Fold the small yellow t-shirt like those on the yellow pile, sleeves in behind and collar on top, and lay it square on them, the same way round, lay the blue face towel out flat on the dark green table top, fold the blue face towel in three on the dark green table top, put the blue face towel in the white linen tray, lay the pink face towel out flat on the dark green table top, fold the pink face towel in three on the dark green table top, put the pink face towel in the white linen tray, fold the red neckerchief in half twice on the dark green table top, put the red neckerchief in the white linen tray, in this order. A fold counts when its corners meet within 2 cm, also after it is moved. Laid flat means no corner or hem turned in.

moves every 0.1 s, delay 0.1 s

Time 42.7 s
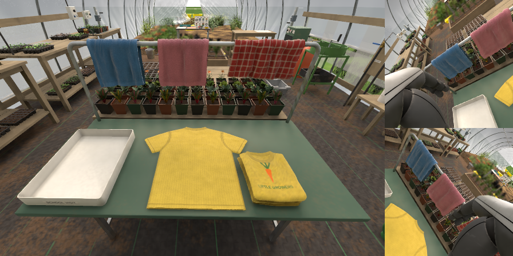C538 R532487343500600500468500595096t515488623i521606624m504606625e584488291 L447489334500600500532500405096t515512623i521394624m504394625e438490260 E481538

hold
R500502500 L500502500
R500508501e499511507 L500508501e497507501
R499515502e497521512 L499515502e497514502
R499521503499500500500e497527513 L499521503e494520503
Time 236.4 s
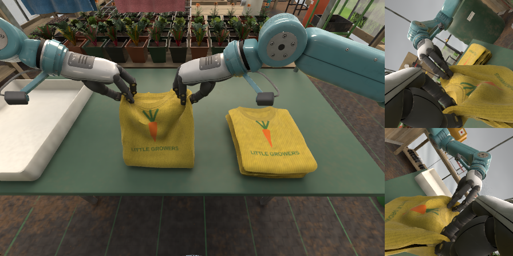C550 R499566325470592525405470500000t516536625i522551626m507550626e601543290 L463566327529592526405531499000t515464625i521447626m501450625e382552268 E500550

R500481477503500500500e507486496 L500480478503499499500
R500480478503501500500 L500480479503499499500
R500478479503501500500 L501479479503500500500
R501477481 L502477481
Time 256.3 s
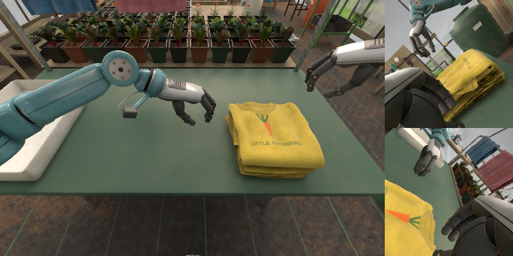C550 R581562329492598517414484549026t515526624i521568625m504567625e634538250 L508583324534594500406534492026t515474625i521433625m504432625e408560289 E500550

B506530500
B508538500
B510545500
B511551500
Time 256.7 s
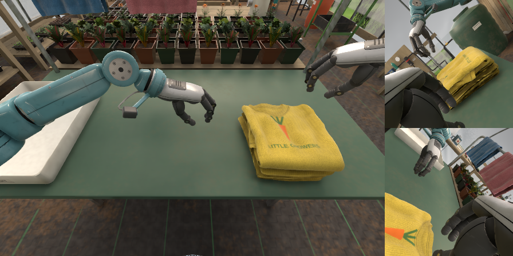C550 R581562329492598518414484549026t515526624i521568625m504567625e635538250 L508583324534594500406534492026t515474625i521433625m504432625e409560289 E500550

B511556500
B512561500
B513564500
B514566501
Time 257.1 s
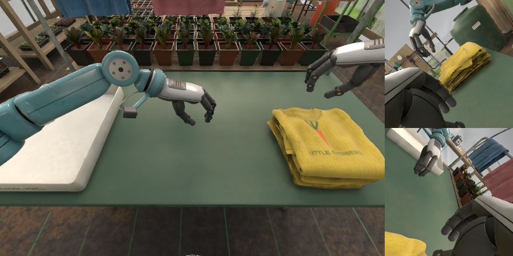C550 R581562329492598517414484549026t515526624i521568625m504567625e635538250 L508583324534594500406534492026t515474625i521433625m504432625e409560289 E500550

B514566501
B514566500
B513564500
B513561500
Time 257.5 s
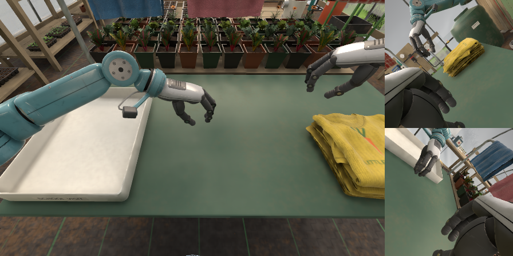C550 R581561329492598517414484549026t515526624i521568625m504567625e635538250 L508583324534594500406534492026t515474625i521433625m504432625e409560289 E500550

B512558500
B511553500
B509547500
B508540500
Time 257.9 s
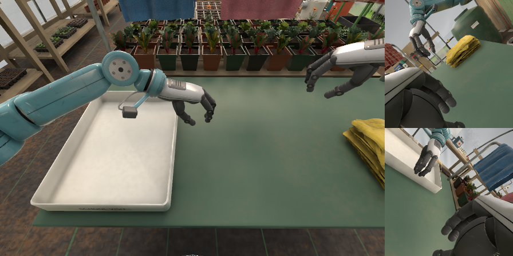C550 R581561329492598517414484549026t515526624i521568625m504567625e635538249 L508583324534594500406534492026t515474625i521433625m504432625e409560289 E500550

B507532500
B505524500
B503515500
B502507500
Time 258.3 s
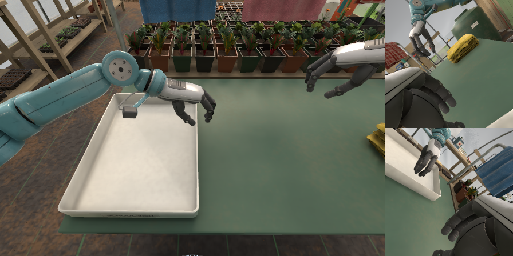C550 R581561329492598517414485549026t515526624i521568625m504567625e635538249 L508583324534594500406534492026t515474625i521433625m504432625e409560289 E500550

hold
hold
hold
hold
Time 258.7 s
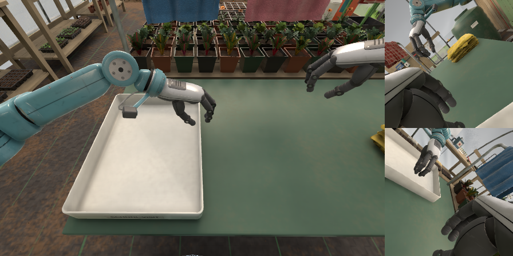C550 R581562329492598517414484549026t515526624i521568625m504567625e635538249 L508583324534594500406534492026t515474625i521433625m504432625e409560289 E500550

hold
E500495
E500480
E500463
E500458
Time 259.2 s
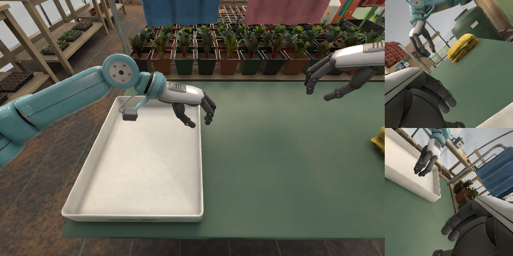C549 R581562329492598517414484549026t515526624i521568625m504567625e635539249 L508583324534594500406534492026t515474625i521433625m504432625e409560289 E500549

E500470
hold
hold
hold
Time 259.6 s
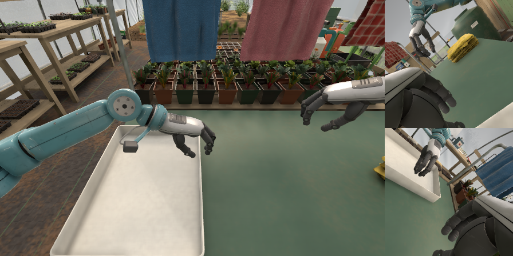C540 R581565327492598517414484549026t515526624i521568625m504567625e635542248 L508586322534594500406534492026t515474625i521433625m504432625e409563287 E500540

hold
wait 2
R497498503501502502500t500497500i500503500m500503500 L495496501500496499500t500503500i500497500m500497500
R493495505502505505500 L490492503500491498500
R488493508503508507500 L485487505501487496500
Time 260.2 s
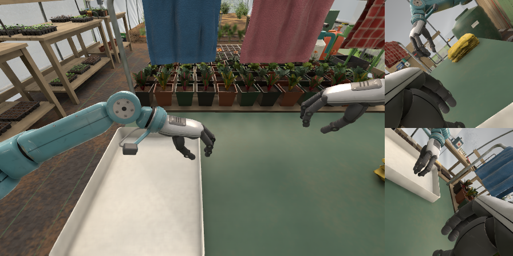C540 R580565328491598518415483550027t515526624i521568625m504568625e635542248 L507586323534594500407534490027t515474625i521432625m504432625e408563287 E500540

R487492510503510509500 L482484507501484495500
R485491511504510510500 L480484508501483495500
R486491512504510510500 L480484509501483495500
R486492513504511509500 L481484509501483495500
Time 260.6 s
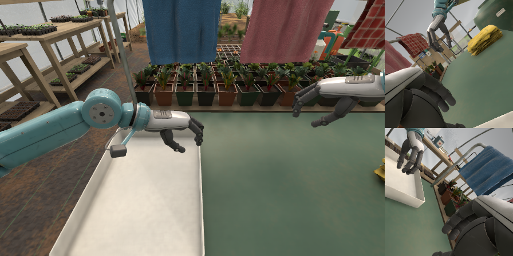C540 R575562332482595524425471559032t515523624i521570625m504570625e635542247 L500580326539592510413540470032t515477625i521430625m504429625e399561282 E500540

R486493513504511509500 L482485510501483495500
R485493513504510510500 L482485511501483495500
R485493513504510510500 L481485511501482495500
R485493513504511510500 L482487512501482495500
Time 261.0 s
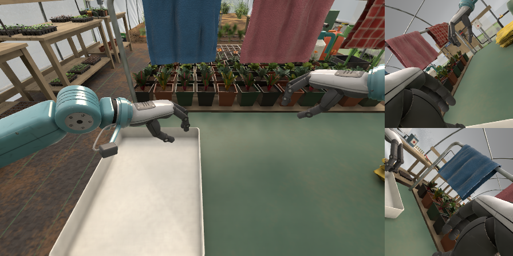C540 R568558338473591533440458568032t515523624i521570625m504570625e635543249 L492573331542588522427547450032t515477625i521430625m504429625e392559276 E500540

R486494513504511509500 L482487513501483495500
R486494513504510509500 L482487513501483495500
R486494514503510510500 L483487513501483495500e496501496
R487495514503510511500 L483488514500483494500e498501497
